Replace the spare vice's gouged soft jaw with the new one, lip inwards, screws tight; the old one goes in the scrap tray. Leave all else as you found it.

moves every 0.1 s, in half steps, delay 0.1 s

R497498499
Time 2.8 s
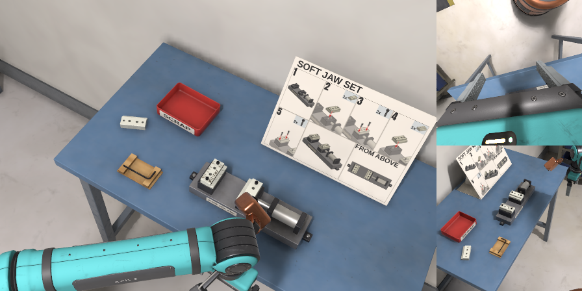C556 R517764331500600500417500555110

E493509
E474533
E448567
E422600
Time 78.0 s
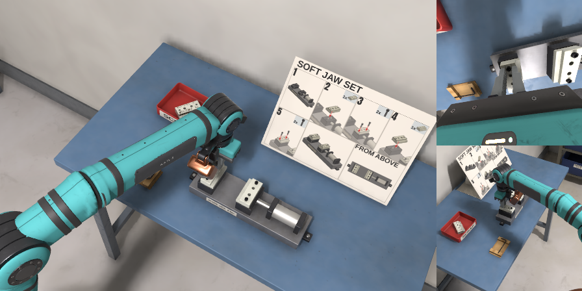C556 R513790424500600500586500450013

R467496447
R473498453
R480498465
R488498479
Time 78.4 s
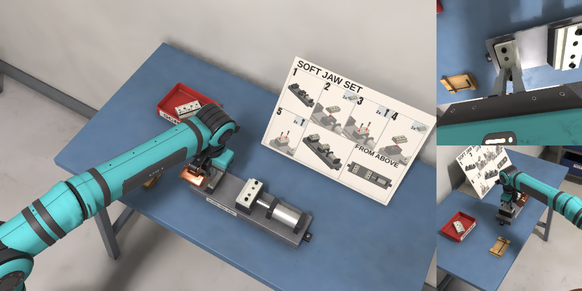C556 R508790416500600500586500450013

R492498491
hold
hold
R502496496
R507496496
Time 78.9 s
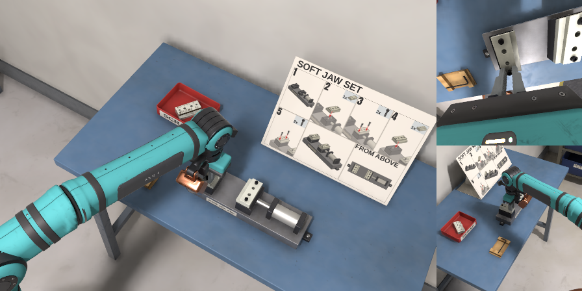C556 R507790415500600500586500450013

R512496505
R514496515
R503496521
R489498518
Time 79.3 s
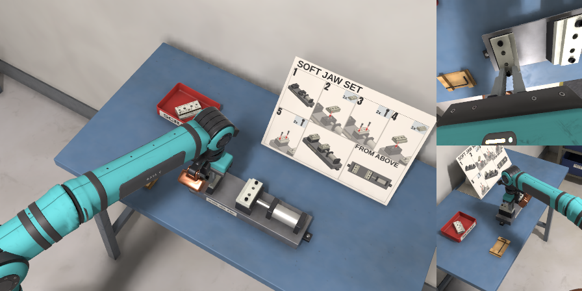C556 R509790416499600500586501450014

R474498492
R466496466
R479496457
R498496469
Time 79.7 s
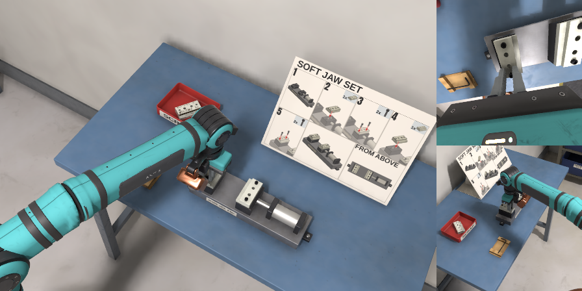C556 R506790414500600500586500450015

R518496503
R528500532
R514500540
R496498530
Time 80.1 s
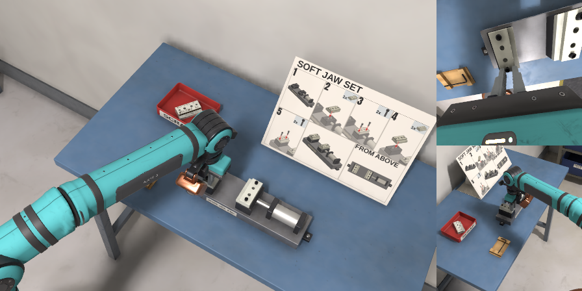C556 R508790415499600500587501450014

R475496496
R466494466
R478494455
R497496467
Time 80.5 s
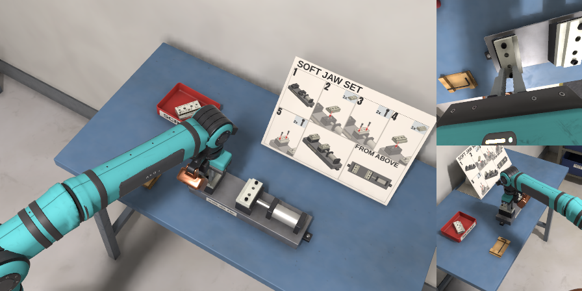C556 R506790414500600500586500450014

R518496503
R528500532
R515500542
R496498530
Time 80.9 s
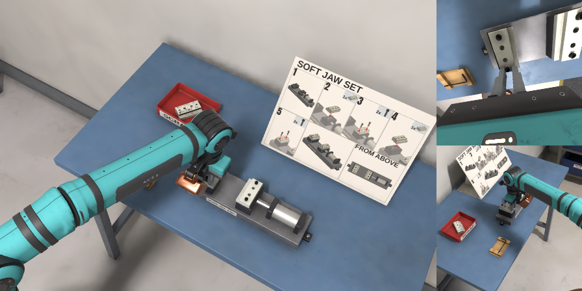C556 R508790415499600500586501450014

R476498495
R466494466
R478494455
R495496468
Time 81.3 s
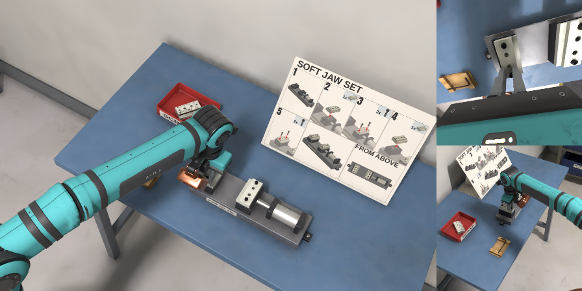C556 R506790414500600500586500450014

R518496503
R528500532
R516500539
R495498528
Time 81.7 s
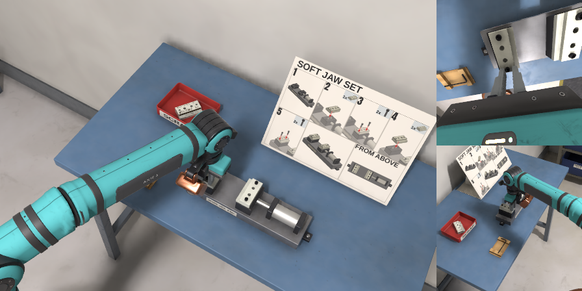C556 R508790415500600500586500450014

R476498495
R466494466
R478494458
R496496470
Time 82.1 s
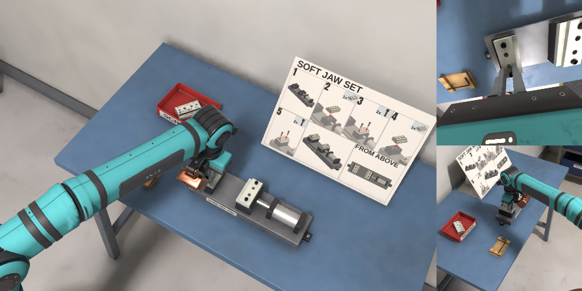C556 R506790414500600500586500450014

R518496503
R530500531
R516500539
R496500530
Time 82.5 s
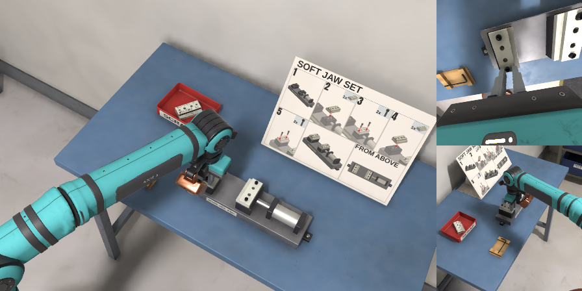C556 R508790415499600500587501450014

R475498496
R466494466
R478494455
R495494468
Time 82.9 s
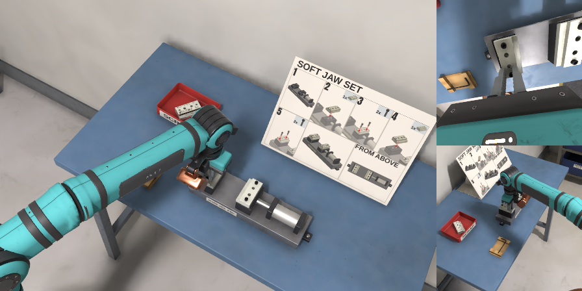C556 R506790414500600500586500450014

R518496503
R528500532
R515500542
R496500530
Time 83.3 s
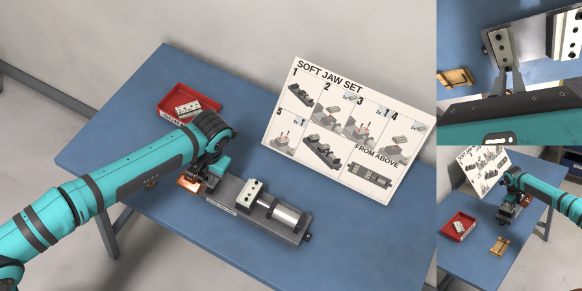C556 R508790415499600500586501450013

R476500495
R466496466
R478494455
R495496468
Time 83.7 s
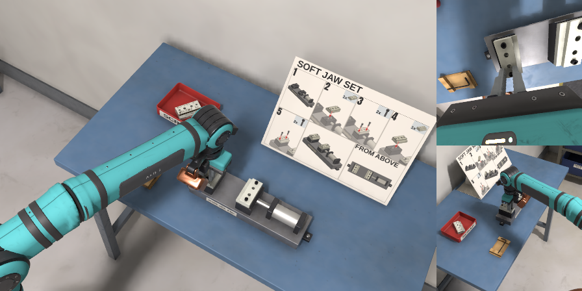C556 R506790414500600500586500450014

R517496502
R528500532
R515500542
R498498533
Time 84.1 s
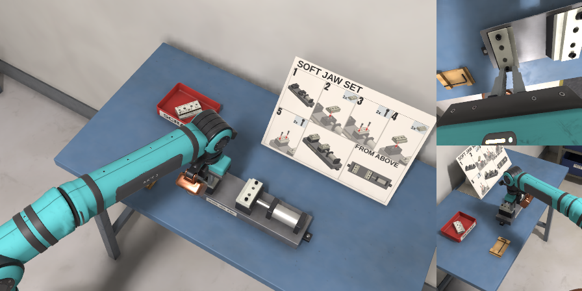C556 R508790415499600500587501450014

R482498508
R479496487
R485496479
R490496475
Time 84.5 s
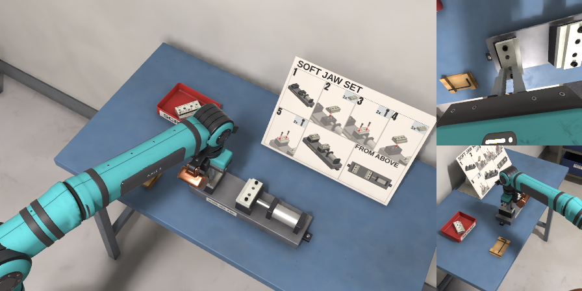C556 R508790418501600501587500450014

hold
R492496477
hold
hold
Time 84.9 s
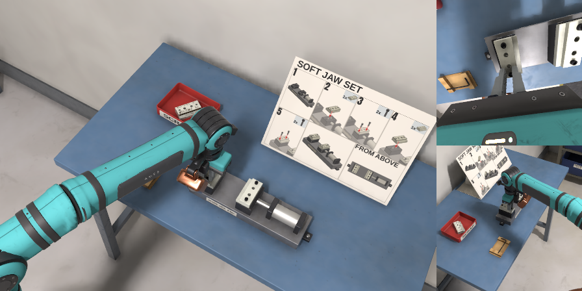C556 R507790414501600501587500450013

hold
hold
hold
R502496496
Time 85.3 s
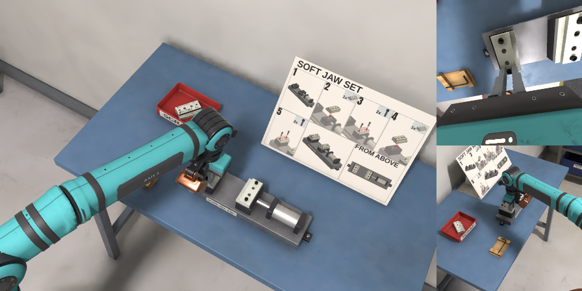C556 R507790414500600500586500450013

R507498496
R512498505
R513498518
R504498523
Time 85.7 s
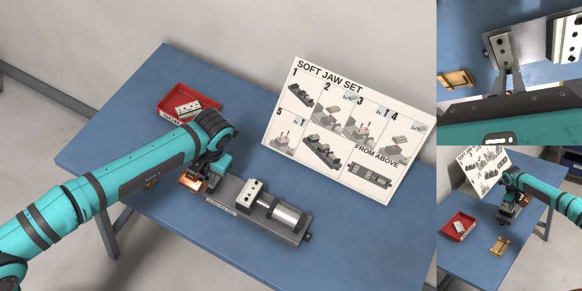C556 R508790415499600500586501450014

R489498518
R474498492
R465496465
R477496453
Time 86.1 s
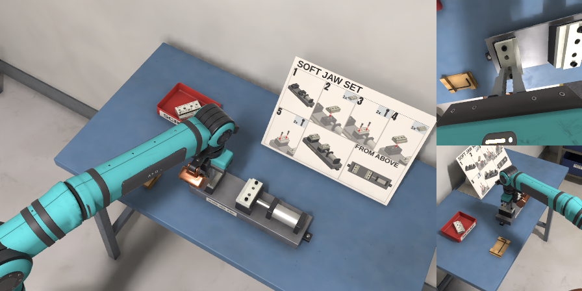C556 R508790417500600501587500450015

R489496453
R514496496
R530502536
R516502544
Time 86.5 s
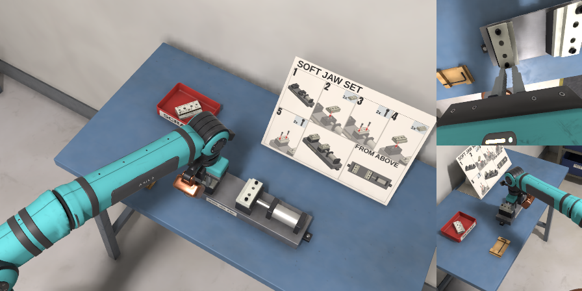C556 R507790412500600500587500450015

R498500533
R482498506
R478494485
R485494479
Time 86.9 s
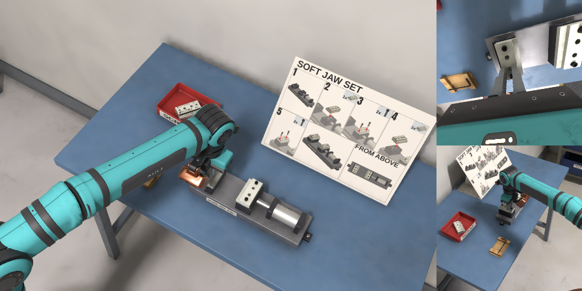C556 R508790418500600500586500450014

R490494475
hold
hold
R500500500
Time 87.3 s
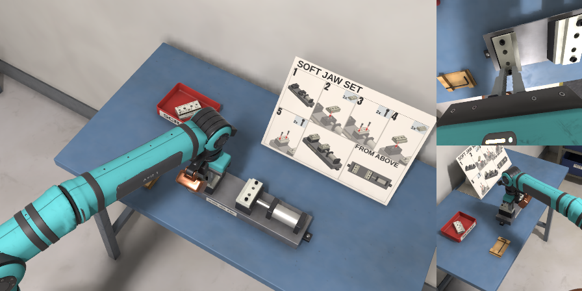C556 R507790414501600501587500450013

hold
hold
hold
R497490499
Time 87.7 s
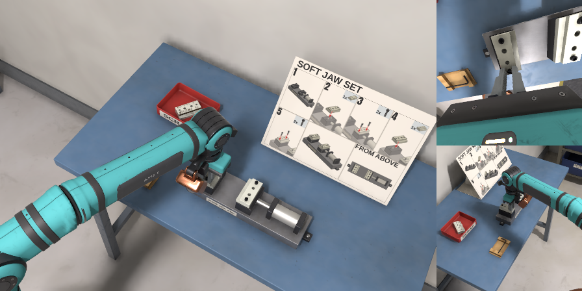C556 R507790414500600500586500450013

R496480500
R487468501502492499500
R473462504504482495500
R445466508509468492500
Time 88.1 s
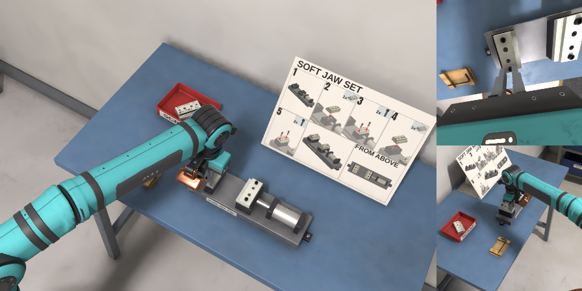C556 R506786415500600501588500453013

R423474514512454489500
R406484516514442487500
R400490518516436485500
R399494518516432483500
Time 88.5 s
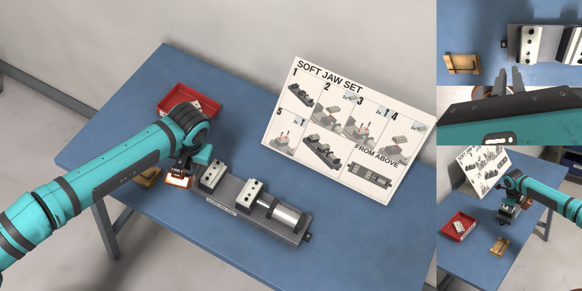C556 R492783418506599509598496481013

R401498515515432481500
R403500514514432477500
R406504514512432476500
R406506513513432473500
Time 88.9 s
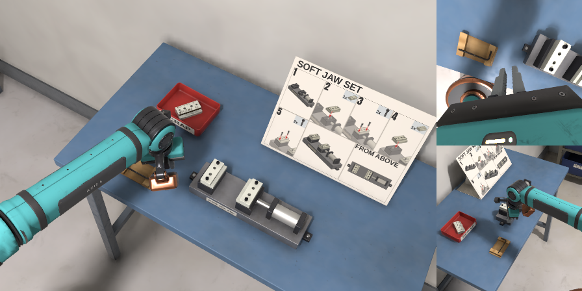C556 R476784420512597520597484519013

R406510514512432472500
R406518513511434470500
R408526512509436469500
R417542515506438467500
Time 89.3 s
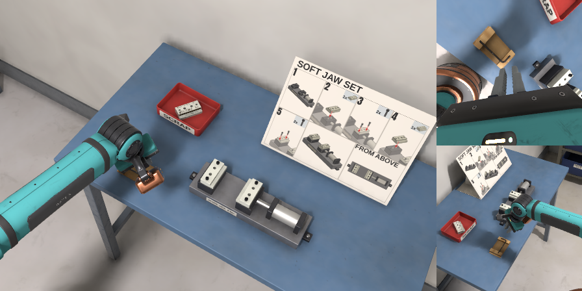C556 R461787423518593532578467552013

R430556516505440467500
R450564516504448470500
R470566516506456475500
R487552513505468481500
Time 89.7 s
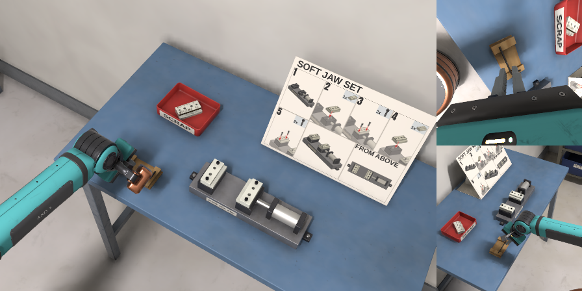C556 R451797426523589540551454572013

R496536508504480488500
R500518504
R500508500501496497500
hold
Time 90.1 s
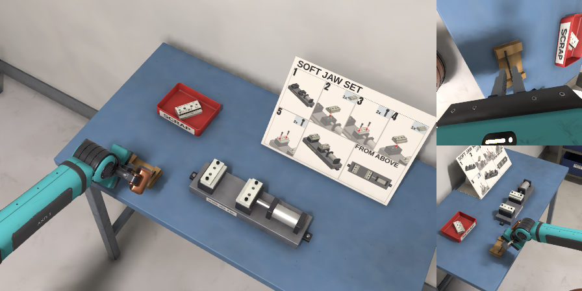C556 R451802427524587544542450576013

R499500498
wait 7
R501498497
hold
hold
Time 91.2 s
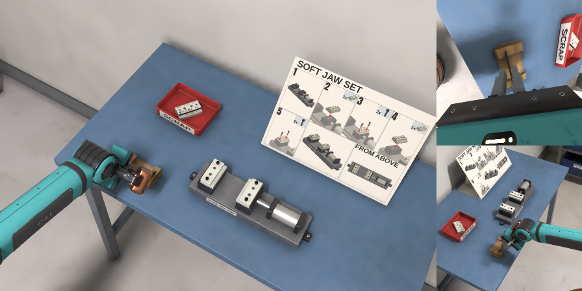C556 R451802427524587544542450576013

hold
R498502501
R500508504
R500518509500502500500
R502524512500504500500
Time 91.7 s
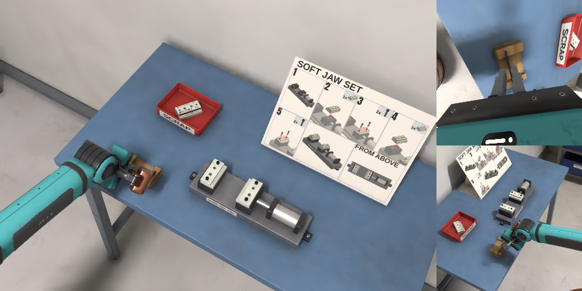C556 R451803428524587544542450576013

R503526514
R505526513
R504522511
R502516508
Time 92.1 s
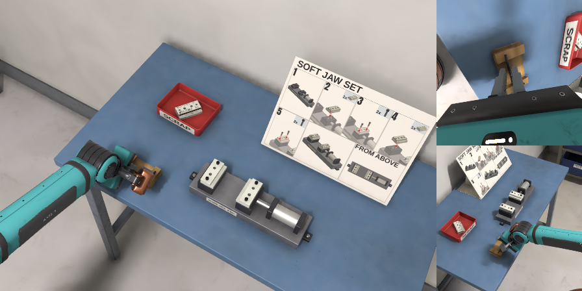C556 R452808430525587543543450575013

hold
R500502500
hold
hold
R499498498502502499487
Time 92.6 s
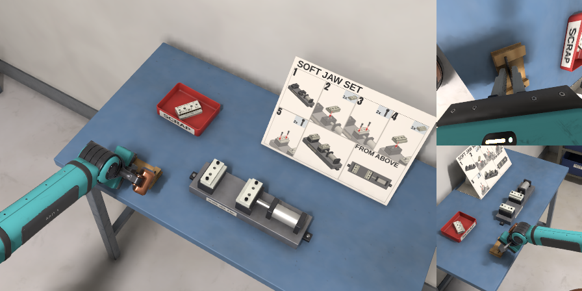C556 R452809431525587543543450575013

hold
hold
hold
R499492498
R499484498
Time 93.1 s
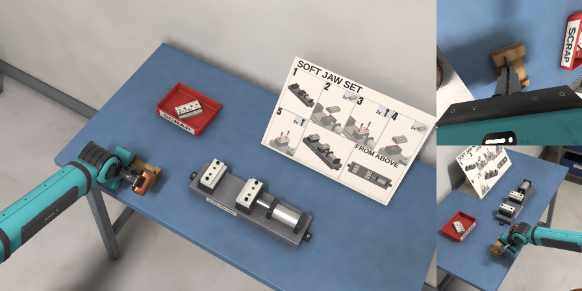C556 R452809431525586544544449574004

R499470498498496497500
R501458497495490491500
R503446498492482482500
R508432498487472473500
